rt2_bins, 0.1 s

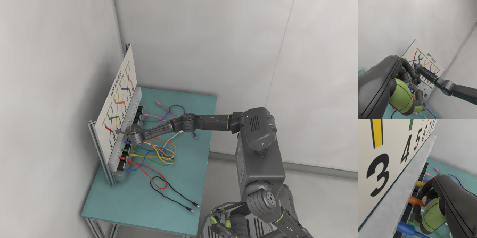R 680 -317 162, 35 -16 -92, -16 -98 11, 1, tips 18 35 105, 18 57 108, 7 45 62, -10 44 56, -22 42 51. L 207 181 250, 8 -99 9, -87 -11 -49, 17, tips 17 -25 106, 17 -69 108, 6 -44 75, -10 -40 66, -21 -39 59. Base. Camera 370 875 1746, 1 -64 -77, -100 0 -2

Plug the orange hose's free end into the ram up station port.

0 129 130 130 134 127 128 255 128 128 128 128 128 128 128 128 128 128 128 128 128 128 128 128 128 128 128 128 128 210 128 128 128 128 128 128 128 128 128 128 128 128 128 128 128 128 128 128
